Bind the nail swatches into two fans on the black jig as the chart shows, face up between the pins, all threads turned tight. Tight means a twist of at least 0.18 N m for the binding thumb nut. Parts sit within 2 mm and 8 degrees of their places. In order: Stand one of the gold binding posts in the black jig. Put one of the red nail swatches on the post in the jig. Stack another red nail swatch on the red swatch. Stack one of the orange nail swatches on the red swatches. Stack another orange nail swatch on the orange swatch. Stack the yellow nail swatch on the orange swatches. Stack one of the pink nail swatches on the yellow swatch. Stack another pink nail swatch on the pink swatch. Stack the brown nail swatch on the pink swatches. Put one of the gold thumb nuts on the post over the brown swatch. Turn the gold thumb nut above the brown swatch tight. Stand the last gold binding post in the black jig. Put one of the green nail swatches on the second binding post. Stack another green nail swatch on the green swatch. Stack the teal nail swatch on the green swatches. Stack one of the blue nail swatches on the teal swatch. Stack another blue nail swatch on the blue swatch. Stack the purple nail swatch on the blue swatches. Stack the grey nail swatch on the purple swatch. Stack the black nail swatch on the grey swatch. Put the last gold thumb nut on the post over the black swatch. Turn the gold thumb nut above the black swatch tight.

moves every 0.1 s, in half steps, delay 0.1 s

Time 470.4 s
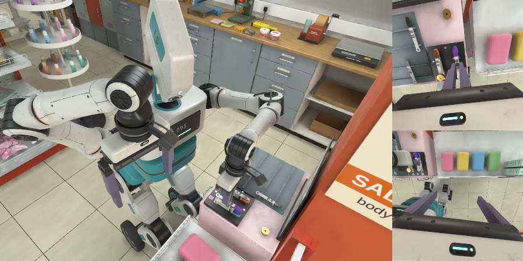C542 R473619333500600500428500431128e409587352 L534682364500600500440500420011e573624427

L500526500
L500522500
L500512500500500500510
hold
hold
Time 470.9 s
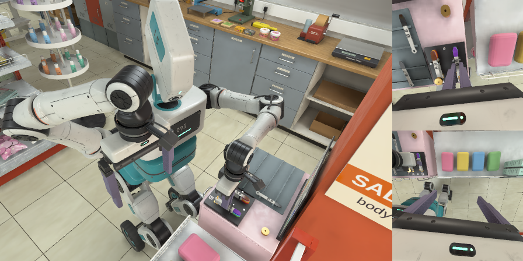C542 R473619333500600500428500431128e409587352 L534687364500600500440500420011e574626427

hold
L500496500
L500480500
L502464502
L509464517
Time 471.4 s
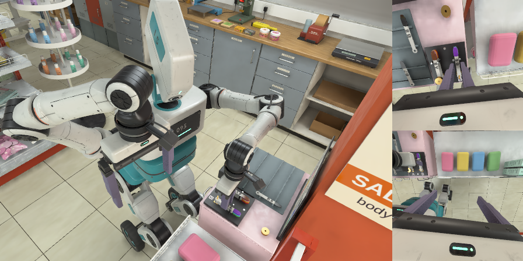C542 R473619333500600500428500431128e409587352 L534686364500600500440500420021e573626427

L522472537
L535486556
L542498571
L545504577e547504577
L547506579e543504583
